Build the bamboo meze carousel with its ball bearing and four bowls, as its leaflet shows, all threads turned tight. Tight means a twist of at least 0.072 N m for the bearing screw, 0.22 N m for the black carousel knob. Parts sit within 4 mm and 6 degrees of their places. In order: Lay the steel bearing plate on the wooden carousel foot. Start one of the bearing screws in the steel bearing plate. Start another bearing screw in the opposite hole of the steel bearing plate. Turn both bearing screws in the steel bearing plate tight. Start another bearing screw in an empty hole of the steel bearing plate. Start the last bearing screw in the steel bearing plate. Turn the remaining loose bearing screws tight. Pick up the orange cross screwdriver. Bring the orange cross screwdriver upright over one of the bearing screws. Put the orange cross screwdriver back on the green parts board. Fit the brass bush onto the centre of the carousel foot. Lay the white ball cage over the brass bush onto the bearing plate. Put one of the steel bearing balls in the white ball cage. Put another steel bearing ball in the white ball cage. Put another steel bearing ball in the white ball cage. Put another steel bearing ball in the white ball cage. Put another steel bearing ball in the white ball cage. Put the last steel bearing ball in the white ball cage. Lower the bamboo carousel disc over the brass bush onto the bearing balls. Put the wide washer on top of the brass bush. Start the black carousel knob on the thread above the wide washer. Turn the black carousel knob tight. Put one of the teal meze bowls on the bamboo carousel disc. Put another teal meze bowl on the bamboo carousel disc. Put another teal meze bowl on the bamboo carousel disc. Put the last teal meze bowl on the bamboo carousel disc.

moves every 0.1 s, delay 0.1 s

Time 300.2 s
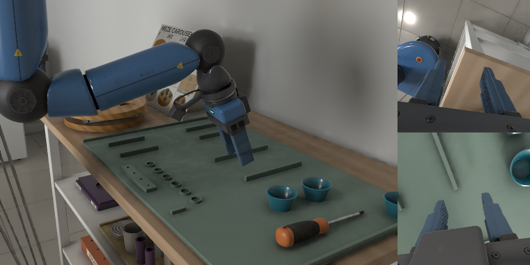C520 R519589461531594512536500407051e425548430 L363590607500600500574500568049e354545528

R507500491500504500500
R515500481500508500514
R523501473500511500500
R529501467500513500521
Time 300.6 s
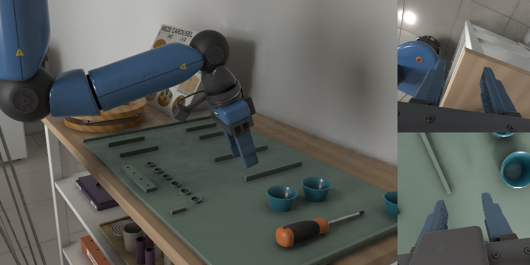C520 R523589456532594510529500404051e429548431 L362590607500600500574500568049e354545528

R531501464500513500500
R528503466500512500500
R519507477499509499500
R509511488499505499500
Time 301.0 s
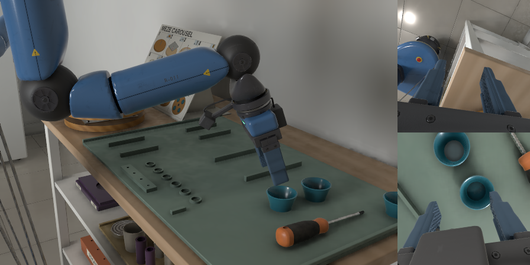C520 R536591441534594504510501401072e438548432 L363590607500600500574500568049e354545529

R503508495
hold
hold
hold
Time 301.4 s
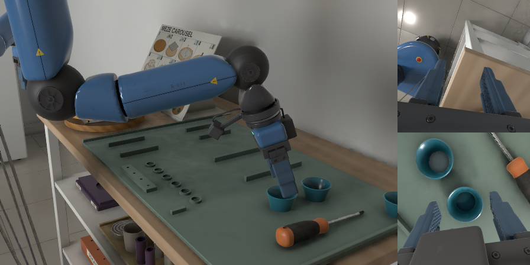C520 R537594439534594503507500400072e438548432 L363590607500600500574500568049e354545528

R500508501
R500515501
R499516500
R499514500
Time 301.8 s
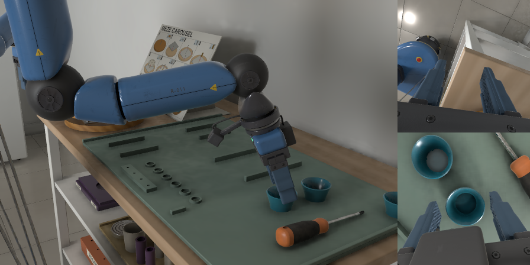C520 R538599439534594503507500400072e438548432 L363590607500600500574500568049e354545528

R500509500
hold
hold
R500500500500500500479
R499500500
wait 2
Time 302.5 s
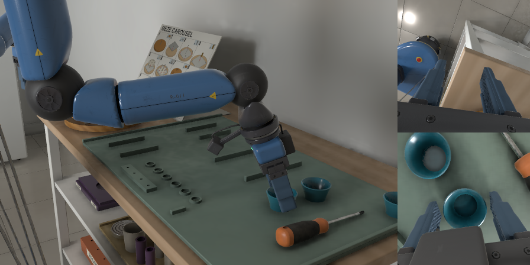C520 R537601439534594503507500400072e437548432 L363590607500600500574500568049e354545528

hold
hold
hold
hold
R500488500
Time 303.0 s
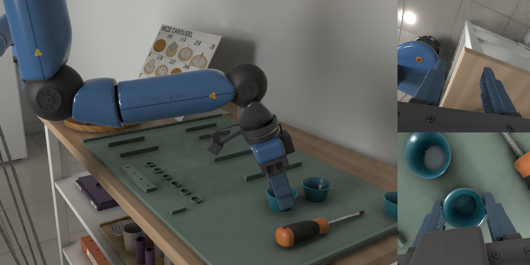C520 R537601439534594503507500400056e437548432 L363590607500600500574500568049e354545528

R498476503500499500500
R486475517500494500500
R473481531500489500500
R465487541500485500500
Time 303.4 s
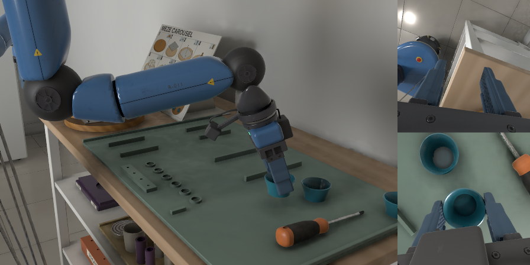C520 R533592445534594505514500401057e433548432 L363590607500600500574500568049e354545528

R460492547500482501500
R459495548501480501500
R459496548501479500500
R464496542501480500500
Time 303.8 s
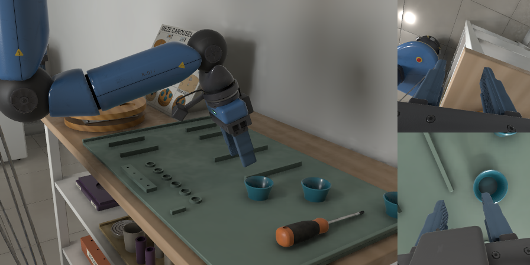C520 R515589465531594513540500409051e423548428 L363590607500600500574500568049e354545528

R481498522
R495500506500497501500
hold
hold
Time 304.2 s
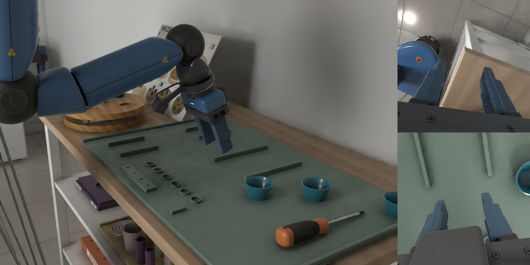C520 R508588473529594517553499415051e421547426 L363590607500600500574500568049e354545528

hold
R508500491500504499500
R517501481501509498514
R525503472502514497500
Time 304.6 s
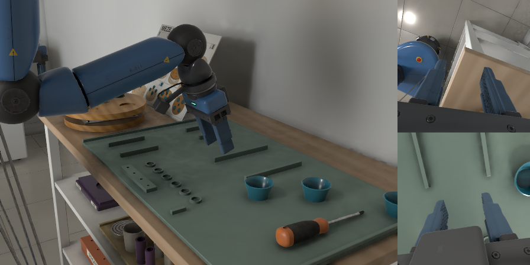C520 R511588471531594516549499413051e422548427 L363590607500600500574500568049e354545528

R531503466502516496521
R533503463501516496500
R531504465501516496500
R522509476501511497500
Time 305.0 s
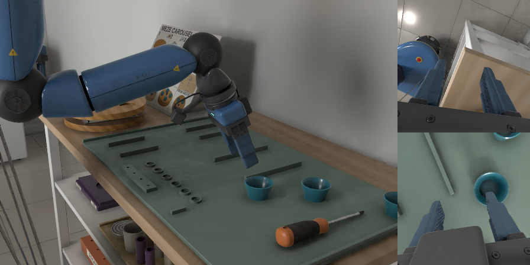C520 R524590456539592511527500404072e425548430 L363590607500600500574500568049e354545528

R512512487500506498500
R504508494
hold
hold
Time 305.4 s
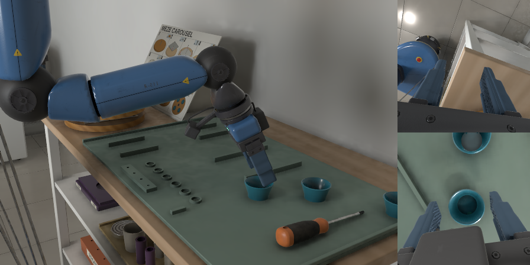C520 R529594450541591508519500402072e426548431 L363590607500600500574500568049e354545528

hold
R500508500
R500516500
R500518500
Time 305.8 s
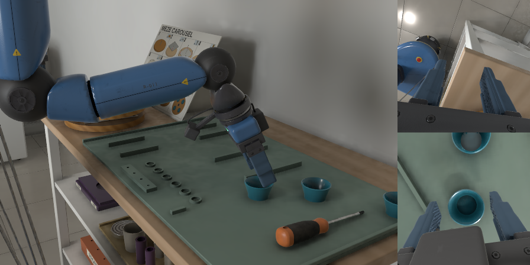C520 R529597450541591508519500402072e426548431 L363590607500600500574500568049e354545528

R500515500
R500509500
hold
hold
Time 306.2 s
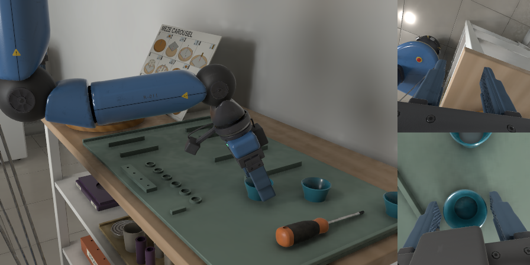C520 R529602451541591508519500402072e426548431 L363590607500600500574500568049e354545528

R499499499500500500476
hold
R500500500
hold
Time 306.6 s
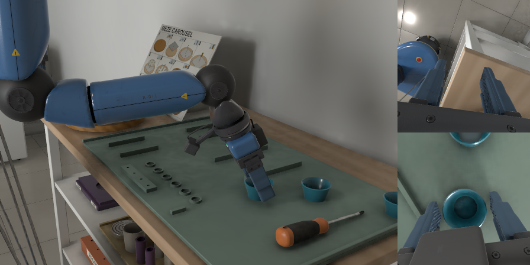C520 R529602450541591508519500402072e426548431 L363590607500600500574500568049e354545528

hold
hold
hold
hold
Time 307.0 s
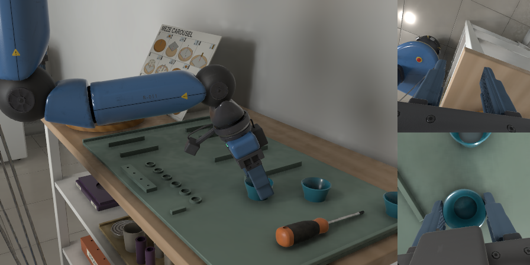C520 R529602450541591508519500402056e426548431 L363590607500600500574500568049e354545528

R500500500500500500491
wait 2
R500493500
R500487500
R500485500
R500486500
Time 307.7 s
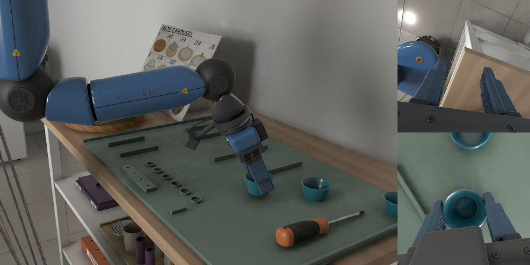C520 R529597450541591508519500402056e426548431 L363590607500600500574500568049e354545528

R500491500
hold
hold
hold
R485497517500493500500
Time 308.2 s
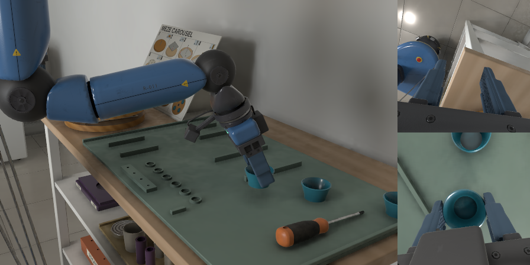C520 R529595450541591508519500402056e426548431 L363590607500600500574500568049e354545528

R470494535500486500500
R463493544500482500500
R459493547500479500500
R458493548500477500500
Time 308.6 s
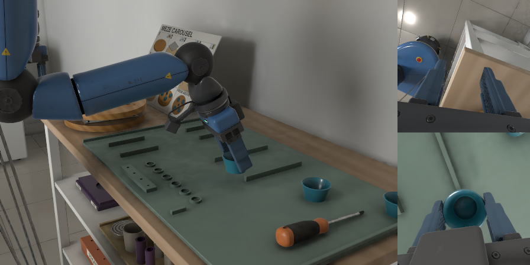C520 R513592468538591518544499410056e418547426 L363590607500600500574500568049e354545528

R458494548501476501500
R458494548501476501500
R458493548501476501500
R457493549501476501500
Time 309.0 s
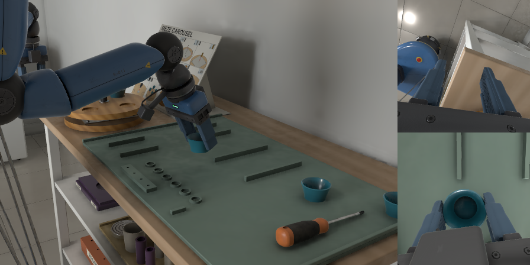C520 R494589489529591530573499431056e418546420 L363590607500600500574500568049e354545528

R457493549500476500500
R457493548500476500500
R457493548501477501500
R457492548501478501500
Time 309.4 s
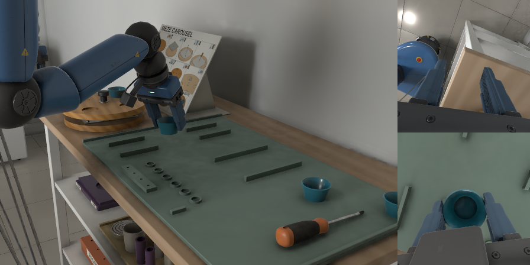C520 R475587511517591538592499461056e425547421 L363590607500600500574500568049e354545528

R457492547500479501500
R457493547500480501500
R457493547500481501500
R457492547500482501500
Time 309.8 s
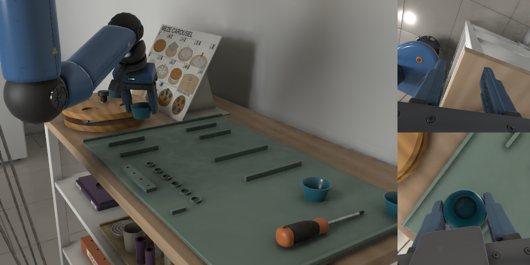C520 R454583534503591541600500494056e432548432 L363590607500600500574500568049e354545528

R458492547501483501500
R458492547501485500500
R457492547500486500500
R457492547500486501500
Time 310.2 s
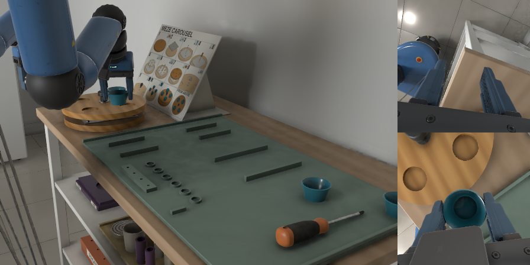C520 R437581552495591541599500514056e433546451 L363590607500600500574500568049e354545528

R458493546501487501500
R458494546501489500500
R458496546501489500500
R460502545501490500500
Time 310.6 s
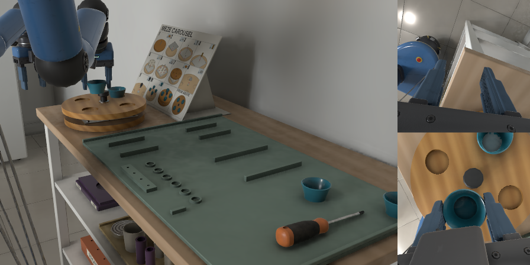C520 R418579572487591540595500532056e430540470 L363590607500600500574500568049e354545528

R463509541500491500500
R475516528500494501500
R488519514501497501500
R496513505
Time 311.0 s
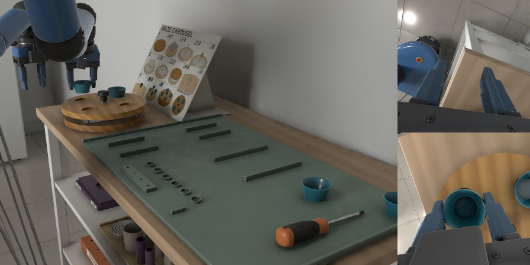C520 R407586585483591538591500541056e426532483 L363590607500600500574500568049e354545528

hold
R500499499
hold
hold
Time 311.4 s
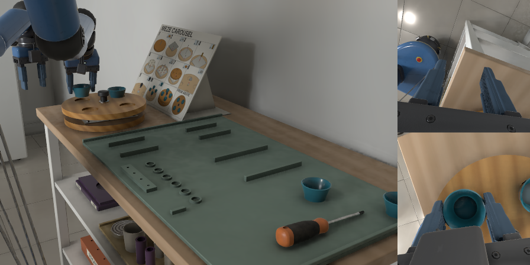C520 R407586585482591539591500541056e426532483 L363590607500600500574500568049e354545528

hold
R500500501
R500500501
hold
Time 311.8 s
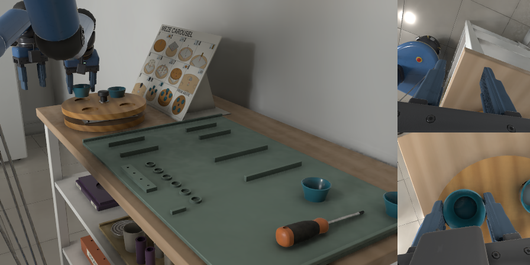C520 R407587586482591539591500541056e426532483 L363590607500600500574500568049e354545528

hold
R499504500
R499508500
R500509499
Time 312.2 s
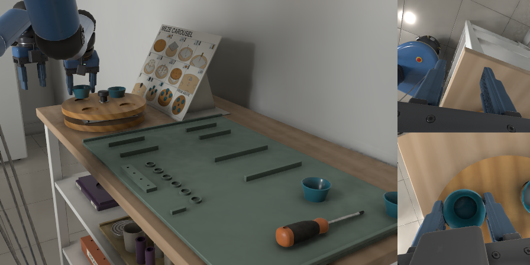C520 R407589586483591539591500541056e426532484 L363590607500600500574500568049e354545528

R500507499
R500505499
R500503499
hold
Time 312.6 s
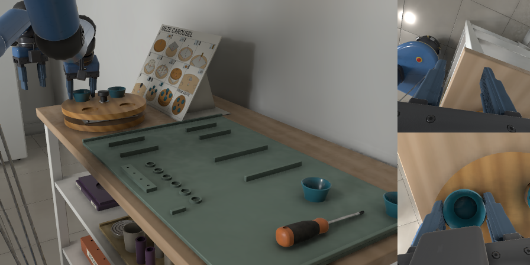C520 R407591585482591539591500541056e426532483 L363590607500600500574500568049e354545528

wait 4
R500499499
hold
R500500499
hold
